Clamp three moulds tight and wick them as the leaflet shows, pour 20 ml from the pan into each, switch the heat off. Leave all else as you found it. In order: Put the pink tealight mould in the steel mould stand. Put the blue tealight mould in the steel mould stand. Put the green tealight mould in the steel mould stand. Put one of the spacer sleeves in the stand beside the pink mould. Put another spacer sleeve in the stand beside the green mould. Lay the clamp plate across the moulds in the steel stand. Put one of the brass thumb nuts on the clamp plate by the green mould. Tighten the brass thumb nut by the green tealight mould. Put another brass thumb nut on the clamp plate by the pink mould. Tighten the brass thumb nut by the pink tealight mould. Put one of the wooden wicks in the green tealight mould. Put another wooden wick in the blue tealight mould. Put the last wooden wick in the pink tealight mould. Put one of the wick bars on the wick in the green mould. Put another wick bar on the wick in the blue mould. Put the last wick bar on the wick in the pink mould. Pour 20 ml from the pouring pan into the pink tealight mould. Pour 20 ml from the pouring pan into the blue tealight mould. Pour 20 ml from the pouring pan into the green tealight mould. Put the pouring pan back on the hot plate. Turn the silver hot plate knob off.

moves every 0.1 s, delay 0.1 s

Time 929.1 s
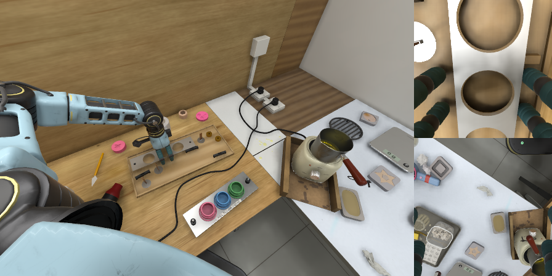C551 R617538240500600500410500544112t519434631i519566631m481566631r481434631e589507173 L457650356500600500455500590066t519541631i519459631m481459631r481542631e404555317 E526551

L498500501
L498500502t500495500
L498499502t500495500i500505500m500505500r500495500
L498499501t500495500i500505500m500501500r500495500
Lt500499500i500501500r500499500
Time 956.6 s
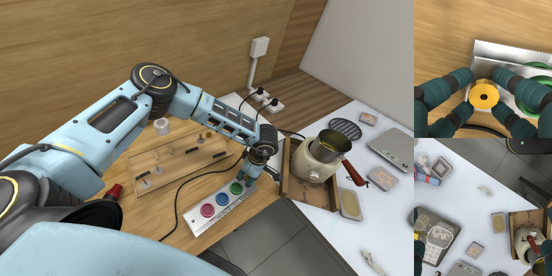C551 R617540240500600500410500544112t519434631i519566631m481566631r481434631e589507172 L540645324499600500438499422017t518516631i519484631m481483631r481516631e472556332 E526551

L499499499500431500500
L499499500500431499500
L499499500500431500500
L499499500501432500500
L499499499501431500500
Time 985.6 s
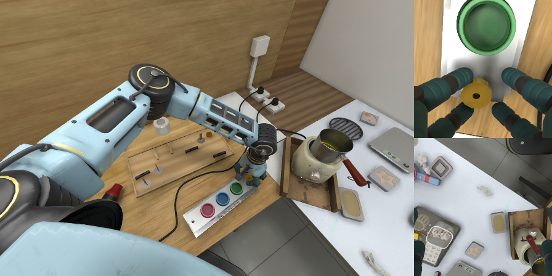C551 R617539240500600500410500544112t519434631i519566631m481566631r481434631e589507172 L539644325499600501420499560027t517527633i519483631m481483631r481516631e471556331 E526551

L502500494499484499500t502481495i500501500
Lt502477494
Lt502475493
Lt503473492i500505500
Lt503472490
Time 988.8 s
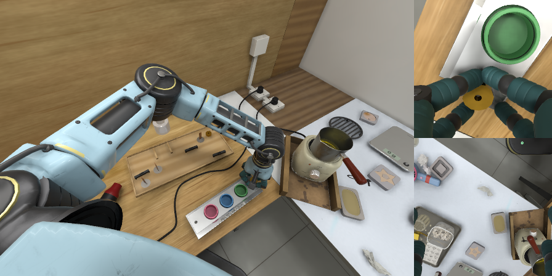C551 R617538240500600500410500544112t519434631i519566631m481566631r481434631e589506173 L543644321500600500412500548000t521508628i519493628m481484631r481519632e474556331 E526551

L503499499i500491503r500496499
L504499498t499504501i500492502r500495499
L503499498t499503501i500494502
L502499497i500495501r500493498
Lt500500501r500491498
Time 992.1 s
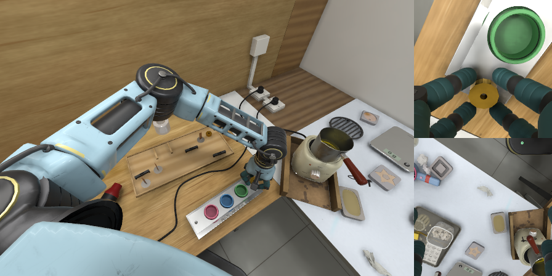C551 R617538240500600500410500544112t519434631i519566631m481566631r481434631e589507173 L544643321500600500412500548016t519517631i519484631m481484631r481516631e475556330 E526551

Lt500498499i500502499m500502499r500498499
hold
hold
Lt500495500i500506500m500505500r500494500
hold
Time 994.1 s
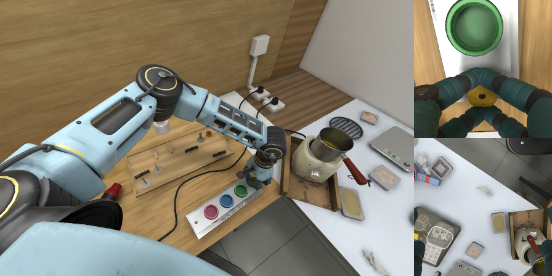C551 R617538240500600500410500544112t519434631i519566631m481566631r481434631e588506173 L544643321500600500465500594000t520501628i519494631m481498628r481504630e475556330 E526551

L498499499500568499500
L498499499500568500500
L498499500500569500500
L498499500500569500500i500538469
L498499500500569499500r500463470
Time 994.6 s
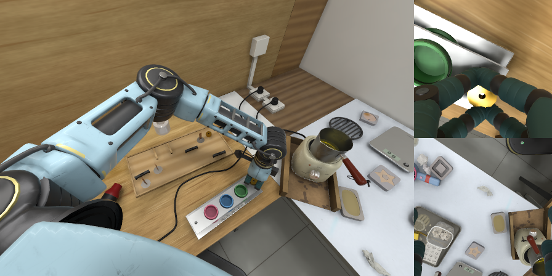C551 R617538240500600500410500544112t519434631i519566631m481566631r481434631e588507173 L544644321499600499561501579000t520500627i519493632m481498628r481506631e475556330 E526551

L497499500500568499500
L497499500500568499500
L497499500500568499500e501497500
L497499501500569499500
L498499501500569500500r500462469
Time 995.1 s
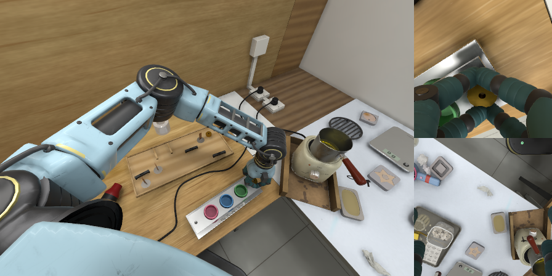C551 R617538240500600500410500544112t519434631i519566631m481566631r481434631e588507173 L544644321500600500600500490000t520500627i519492632m481498628r481507632e475556330 E526551

L498499501500569500500
L498499501500568500500
L498499501500568500500
L498499501499568500500
L499499501499569500500
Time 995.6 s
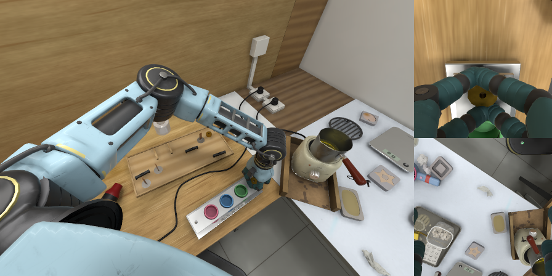C551 R617538240500600500410500544112t519434631i519566631m481566631r481434631e589507173 L544644321500600500545501410000t521498626i519492632m481500627r481508632e475556331 E526551

L499500500499569500500m500527479r500460468
L499501499500569499500t498484489i500541467e500498500
L499501498500569500500
L498501497500569500500
L498502498499569500500
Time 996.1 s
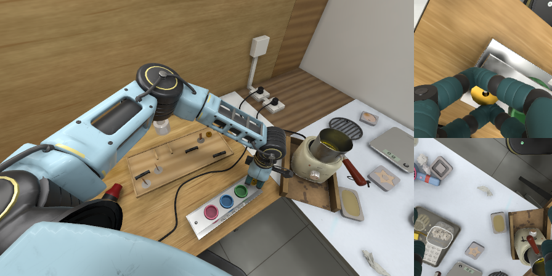C551 R617539240500600500410500544112t519434631i519566631m481566631r481434631e589507173 L544643321500600501447501415000t520497626i519493632m481502626r481507632e475555330 E526551

L497502498499569500500i500539468
L498502499499565500500
L498502499500547500500i500540468
hold
hold
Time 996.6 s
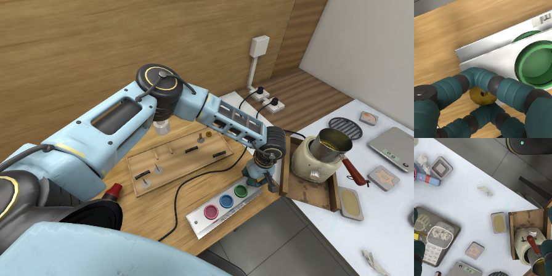C551 R617539240500600500410500544112t519434631i519566631m481566631r481434631e589507173 L544643321500600500401500486000t520497626i519492632m481503626r481507632e475556331 E526551

hold
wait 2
Lt499487492i500538472m500522483r500463472
Lt499499499i500523486m500508495r500478486
Lt499514504i500501496m500488503r500499496
Lt499519505i500493498m500481505r500507498
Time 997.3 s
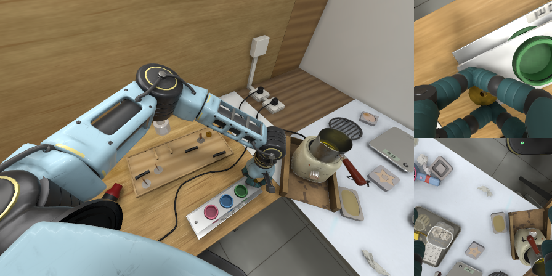C551 R617539240500600500410500544112t519434631i519566631m481566631r481434631e589507173 L544643321500600500400500490000t520497626i519490633m481503625r481510633e475556331 E526551

L498502500m500482506r500506499
L499502500500500500500t499513504m500482507
Lm500487504
Lt500501500m500495501
L499499499500488500500t500499500m500499500
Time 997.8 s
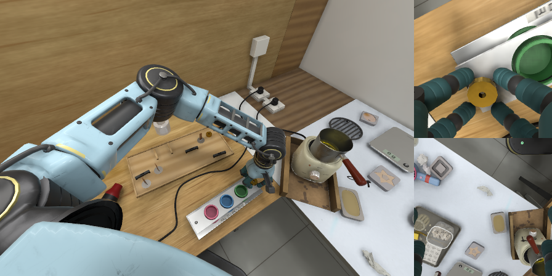C551 R617539240500600500410500544112t519434631i519566631m481566631r481434631e589507173 L544644321500600500400500491017t519517631i519484631m481484631r481516631e475556330 E526551

L498498499500466500500m500502500
L498498500500446500500
L499499500500436500500e500497500
L499499499500432500500
L499499499500431500500
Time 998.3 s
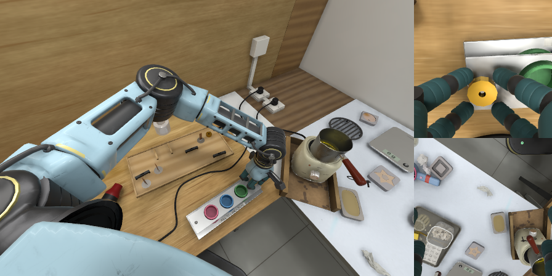C551 R617539240500600500410500544112t519434631i519566631m481566631r481434631e589507173 L544643321500600500418500443016t519516631i519484631m481484631r481516631e475556330 E526551

L499500499500431500500
L499501500500431500500
L499501500500443500500
L499500499500465500500
hold
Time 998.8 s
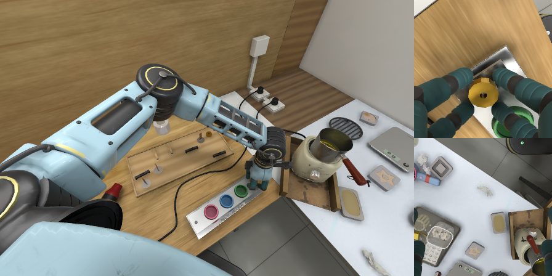C551 R617538240500600500410500544112t519434631i519566631m481566631r481434631e589507173 L544644321500600499509499400016t519516631i519484631m481484631r481516631e475556330 E526551

hold
hold
L498500500
Lt500495500i500504501m500506500r500495500
hold
Lt500495500i500504500r500495500
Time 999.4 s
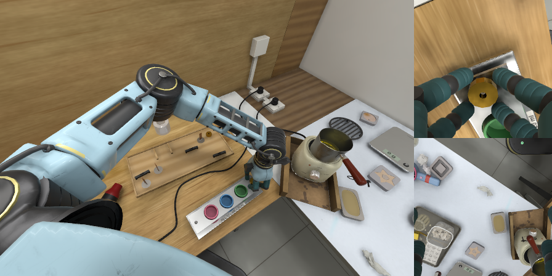C551 R617538240500600500410500544112t519434631i519566631m481566631r481434631e589507173 L544644321500600500516500401015t519515631i519484631m481485631r481516631e475556330 E526551

Lt500495500i500506500m500506500r500495500
Lt500500499i500506500m500506500r500495500
L499499500t500501500m500506500r500495500
Li500500499r500495500
Lt500489496i500516492m500514492r500486493
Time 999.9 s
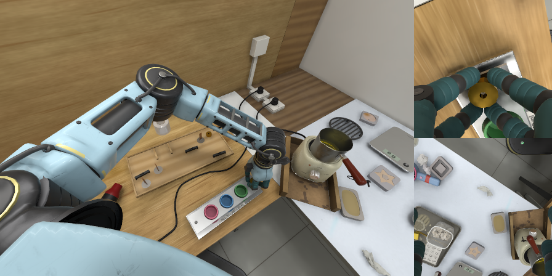C551 R617538240500600500410500544112t519434631i519566631m481566631r481434631e589507173 L544644321500600500516500401006t519512631i519490632m481493632r481509631e475556330 E526551

Lt500480490i500527484m500525483r500475484
Lt500480489i500529482m500528481r500473481
L499499499500504500500t500481489i500529480m500528479r500472480
L499499499500522500500t499485492i500525484m500525483r500476484
L499498499500544500500t499486492i500524484m500526482r500475483
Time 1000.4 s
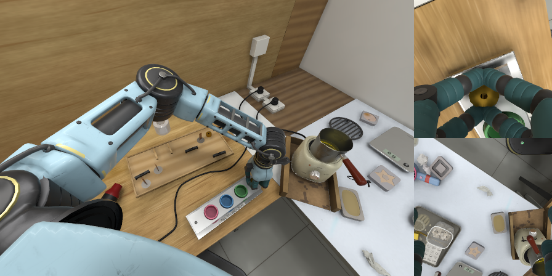C551 R617538240500600500410500544112t519434631i519566631m481566631r481434631e589507173 L544644321500600499515499401000t519504628i519497628m481497629r481504629e475556330 E526551

L499498499500560500500t499488493i500523485m500524484r500476484
L498499499500567500500t499488493i500526482m500524482r500472481
L498499499500569499500t499487492i500531477m500527479r500468477e501497500
L498499499500570499500t498485491i500535474m500529476r500464473
L498499499500570500500t498486491i500537472m500529476r500462471
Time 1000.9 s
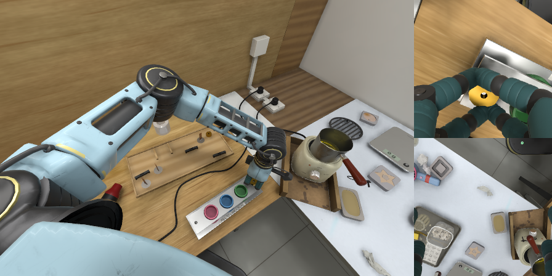C551 R617538240500600500410500544112t519434631i519566631m481566631r481434631e589507173 L544644321500600500440500420000t521499625i519492631m481501628r481508631e475556330 E526551

L498500498500566500500i500538471m500527478r500460469
L498501499500547500500
L498502499500525500500t499486491
hold
hold
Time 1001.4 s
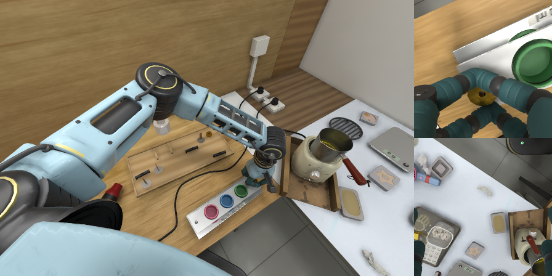C551 R617538240500600500410500544112t519434631i519566631m481566631r481434631e589507173 L544643321500600500401500488000t519498625i519493631m481504626r481509632e475555331 E526551

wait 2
Lt499488492i500534474m500522482r500462472
Lt499499499i500520487m500507495r500477486
Lt499513504i500499498m500487504r500497496
Lt499517506i500491500m500479506r500505499
Lr500504499
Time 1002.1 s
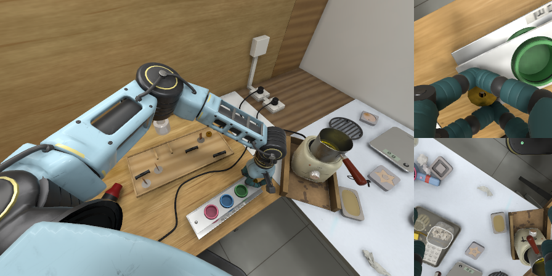C551 R617538240500600500410500544112t519434631i519566631m481566631r481434631e589507173 L544643321500600500400500491000t519500625i519493630m481504625r481512632e475555330 E526551

Lt500513504i500491501m500481507
Lt500504501i500494501m500483506
Lt500501500i500498500
L498498500m500498501
L498497500i500501500m500502499
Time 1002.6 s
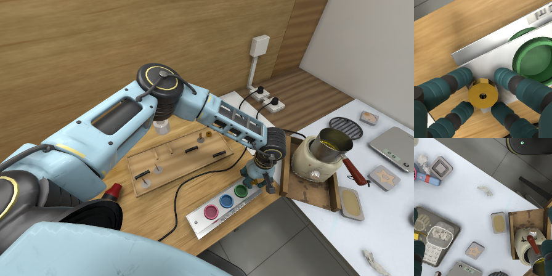C551 R617538240500600500410500544112t519434631i519566631m481566631r481434631e589507173 L544643320500600500400500490018t518517631i519483631m481482632r481516631e475555330 E526551

L499492500t500499500
L499486500
L499482500
L499481499
L499485499
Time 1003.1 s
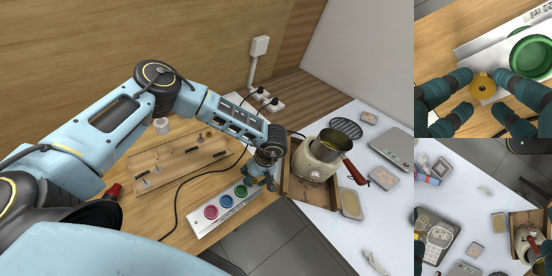C551 R617538240500600500410500544112t519434631i519566631m481566631r481434631e589507173 L544640321500600500400500490016t518516631i519483631m481483631r481516631e474553331 E526551

hold
hold
hold
hold
L497498502500497500500t500510500i500490500m500490500r500510500
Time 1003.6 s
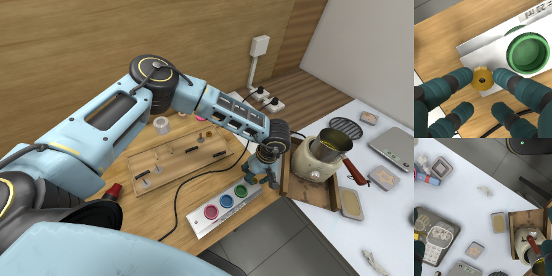C551 R617538240500600500410500544112t519434631i519566631m481566631r481434631e589507173 L544636321500600500400500490016t518516631i519484631m481484631r481516631e474551331 E526551

L495496505500492500500
L492494509500484500500i500492500m500492500
L489492514500476500500
L487489518500470500500
L485487521500465500500
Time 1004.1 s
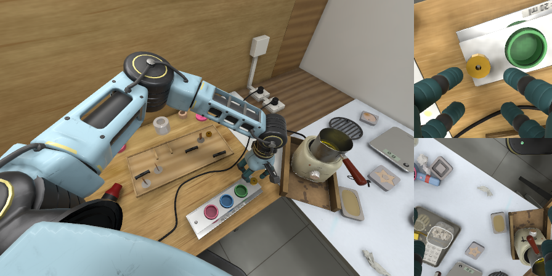C551 R617538240500600500410500544112t519434631i519566631m481566631r481434631e589507173 L541634324500600500405500470035t518526631i519474631m481474631r481526631e471550332 E526551

L483487522500463500500e484489504
L483488523500462500500
L482489522500462500500
L483491522500462500500
L483494523500462500500
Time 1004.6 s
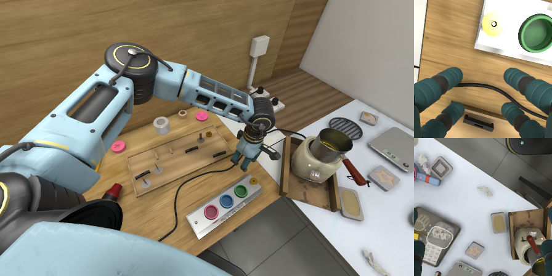C551 R617539240500600500410500544112t519434631i519566631m481566631r481434631e589507173 L535629334500600500435500424035t518526631i519474631m481474631r481526631e464547334 E526551

L483496523500462501500
L482498523500462501500
L483499522500462500500
L483499523501461500500
L483499523501462500500
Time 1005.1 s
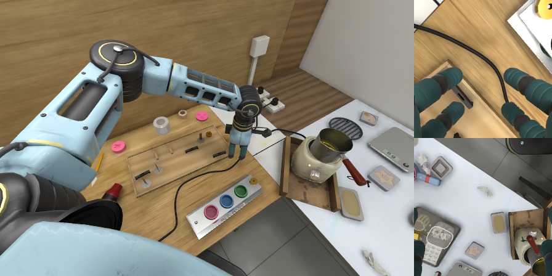C551 R617539240500600500410500544112t519434631i519566631m481566631r481434631e589507173 L528628344500600499486499401035t518526631i519474631m481474631r481526631e457546335 E526551

L483499523501462500500
L483500523500462500500e490497500
L483500522500462500500
L483499522500462500500
L483500522500462501500
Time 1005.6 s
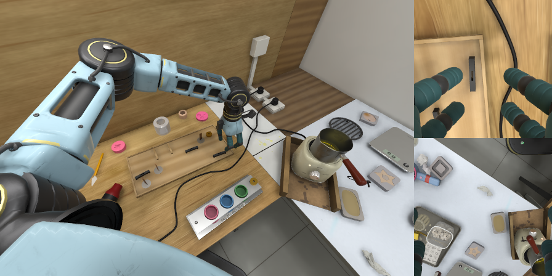C551 R617539240500600500410500544112t519434631i519566631m481566631r481434631e589507173 L521628355500600500547500412035t518526631i519474631m481474631r481526631e452545335 E526551

L483501523500462500500
L483503523500462500500
L483505523501462500500
L483508522501462501500
L483511522501462501500
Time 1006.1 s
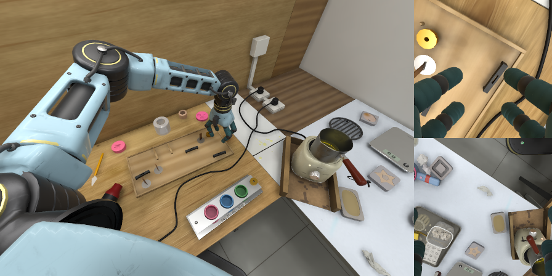C551 R617538240500600500410500544112t519434631i519566631m481566631r481434631e589507173 L514629364500600499585500447035t518526631i519474631m481474631r481526631e449546335 E526551

L483513523501462500500
L483513522500462500500
L484512521500464500500
L486511518501468500500
L489509514501476500500e504503501
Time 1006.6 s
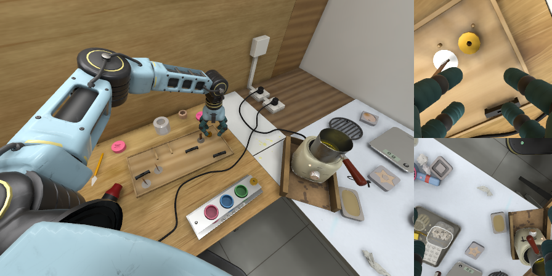C551 R617538240500600500410500544112t519434631i519566631m481566631r481434631e589507172 L508635374500600499600500500035t518526631i519474631m481474631r481526631e449550335 E526551

L492506510501484500500
L496503505501491500500
hold
hold
L499499500
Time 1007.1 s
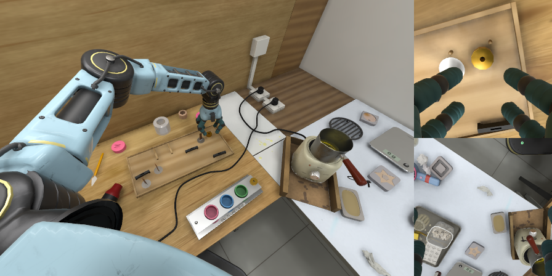C551 R617538240500600500410500544112t519434631i519566631m481566631r481434631e589507172 L506637377500600500598500519035t518526631i519474631m481474631r481526631e449551335 E526551

L499499500500500500500
hold
hold
L499504498
L499510498
L498520498
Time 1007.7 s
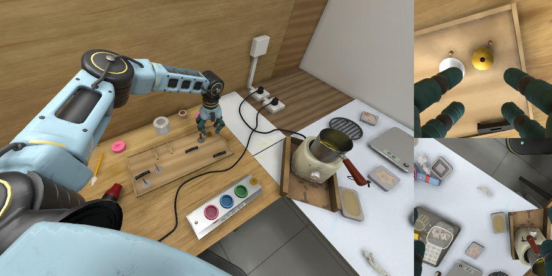C551 R617538240500600500410500544112t519434631i519566631m481566631r481434631e589507173 L505637377500600500598500519035t518526631i519474631m481474631r481526631e449551335 E526551

L498527499
L499528499501500500500
L499525499
L499517499
L499510499
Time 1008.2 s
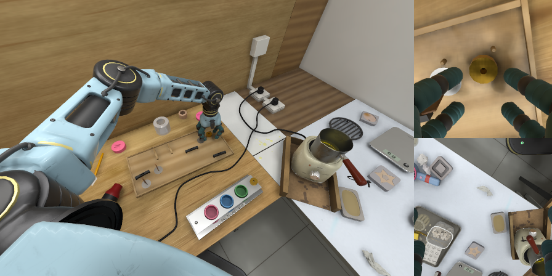C551 R617538240500600500410500544112t519434631i519566631m481566631r481434631e589507172 L505647377499600500598500519035t518526631i519474631m481474631r481526631e452556335 E526551

L499505499
hold
hold
hold
Lt500495500i500505500m500505500r500495500
L500499500
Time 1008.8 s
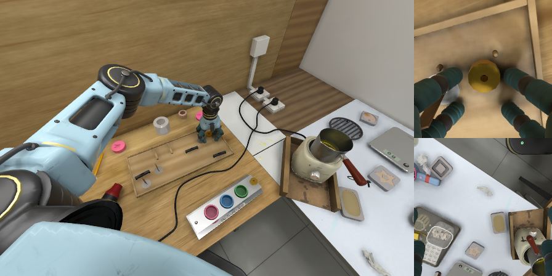C551 R617538240500600500410500544112t519434631i519566631m481566631r481434631e589507173 L505650377500600501598500519035t518526631i519474631m481474631r481526631e453558335 E526551

Lt500495500i500505500m500505500r500495500
Lt500496500i500505500m500505500r500495500
Lt500496499i500506499m500506499r500494499
Lt500491497i500513496m500512496r500488496
Lt500487495i500519492m500517493r500483493
